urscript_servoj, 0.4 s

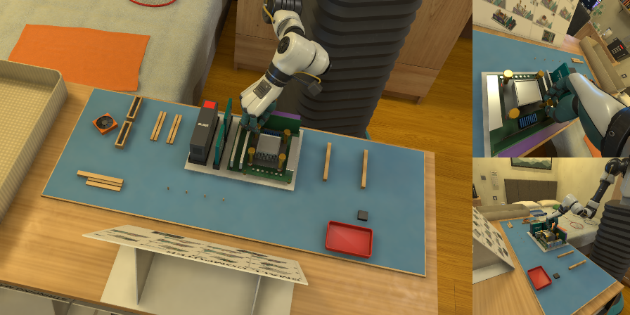R joints 5 13 106 -19 -93 59, 418 -384 95, 1 1 -100, 47 -88 -1, 8, tips 12 33 124, 25 55 125, 6 58 125, -10 42 56, -22 41 51. Torso joints 454. Base. Camera 1174 -599 1113, -54 12 -83, 14 99 5
servoj([0.0920, 0.2346, 1.8553, -0.3257, -1.6238, 1.0262])
rq_move(234)
set_thumb([0.012, 0.033, 0.124])
set_index([0.025, 0.055, 0.125])
set_middle([0.006, 0.058, 0.125])
set_ring([-0.010, 0.042, 0.056])
set_little([-0.022, 0.041, 0.051])
set_torso([0.454])
set_base([0.000, 0.000, 0.0000])

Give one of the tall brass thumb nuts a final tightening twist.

servoj([0.1725, 0.1746, 1.7557, -0.4551, -1.7411, 1.2219])
rq_move(255)
set_thumb([0.021, 0.063, 0.110])
set_index([0.020, 0.041, 0.119])
set_middle([0.005, 0.044, 0.118])
set_ring([-0.010, 0.043, 0.056])
set_little([-0.021, 0.041, 0.051])
